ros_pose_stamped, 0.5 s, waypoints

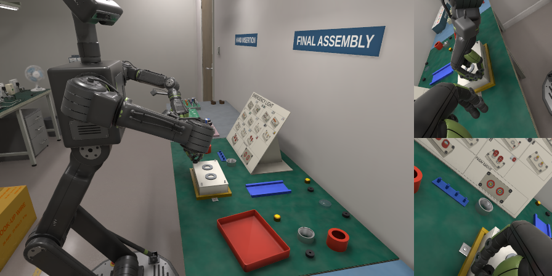R 357 104 68, 0 4 -100, 100 2 0, 0, tips 12 42 121, 22 47 122, 11 68 129, -10 42 56, -22 42 51. L 307 299 150, 0 -1 -100, -24 97 -1, 61, tips 15 -9 125, 23 -85 126, 6 -84 125, -10 -40 66, -22 -39 60. Base. Camera 233 -903 564, 17 91 -37, 98 -19 -1
right_pose: {position: {x: 0.3566, y: 0.1042, z: 0.0682}, orientation: {x: -0.698, y: -0.715, z: -0.016, w: 0.014}}
right_gripper: {position: 0.0004}
right_thumb: {thumb_x: 0.0122, thumb_y: 0.0419, thumb_z: 0.1213}
right_index: {index_x: 0.0221, index_y: 0.0466, index_z: 0.1220}
right_middle: {middle_x: 0.0112, middle_y: 0.0681, middle_z: 0.1293}
right_ring: {ring_x: -0.0099, ring_y: 0.0420, ring_z: 0.0562}
right_little: {little_x: -0.0220, little_y: 0.0419, little_z: 0.0511}
left_pose: {position: {x: 0.3070, y: 0.2986, z: 0.1501}, orientation: {x: 0.123, y: -0.992, z: 0.003, w: 0.002}}
left_gripper: {position: 0.0606}
left_thumb: {thumb_x: 0.0152, thumb_y: -0.0089, thumb_z: 0.1246}
left_index: {index_x: 0.0234, index_y: -0.0845, index_z: 0.1255}
left_middle: {middle_x: 0.0059, middle_y: -0.0844, middle_z: 0.1250}
left_ring: {ring_x: -0.0100, ring_y: -0.0401, ring_z: 0.0660}
left_little: {little_x: -0.0216, little_y: -0.0391, little_z: 0.0598}
base: {forward: 0.0000, left: 0.0000, turn_left: 0.000}

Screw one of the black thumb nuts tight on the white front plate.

right_pose: {position: {x: 0.3568, y: 0.1021, z: 0.0684}, orientation: {x: -0.698, y: -0.715, z: -0.015, w: 0.014}}
right_gripper: {position: 0.0000}
right_thumb: {thumb_x: 0.0171, thumb_y: 0.0579, thumb_z: 0.1143}
right_index: {index_x: 0.0211, index_y: 0.0416, index_z: 0.1200}
right_middle: {middle_x: 0.0052, middle_y: 0.0421, middle_z: 0.1183}
right_ring: {ring_x: -0.0102, ring_y: 0.0437, ring_z: 0.0555}
right_little: {little_x: -0.0216, little_y: 0.0419, little_z: 0.0509}
left_pose: {position: {x: 0.3073, y: 0.2963, z: 0.1508}, orientation: {x: 0.123, y: -0.992, z: 0.003, w: 0.002}}
left_gripper: {position: 0.0608}
left_thumb: {thumb_x: 0.0154, thumb_y: -0.0087, thumb_z: 0.1246}
left_index: {index_x: 0.0234, index_y: -0.0849, index_z: 0.1247}
left_ring: {ring_x: -0.0100, ring_y: -0.0401, ring_z: 0.0661}
left_little: {little_x: -0.0213, little_y: -0.0389, little_z: 0.0597}
base: {forward: 0.0002, left: -0.0006, turn_left: -0.002}
